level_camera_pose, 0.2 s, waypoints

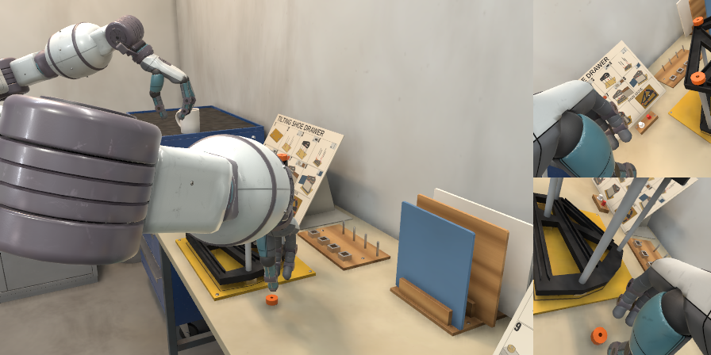R 15 475 853, 0 100 -1, 35 1 94, 33, tips 21 32 153, 34 85 155, 9 85 155. L -274 218 1346, -1 100 1, -99 -1 -15, 29, tips 21 -34 153, 34 -83 155, 9 -83 154. Base. Camera 547, 0 30 96, 100 1 0
R504619463500600499535501594033t500500500i500500500m500500500 L432555587499600501401499485029t500500500i500500500m500500500 B500500500

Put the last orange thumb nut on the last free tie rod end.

R504620463500600499535500594033 L431555587i500499500m500499500
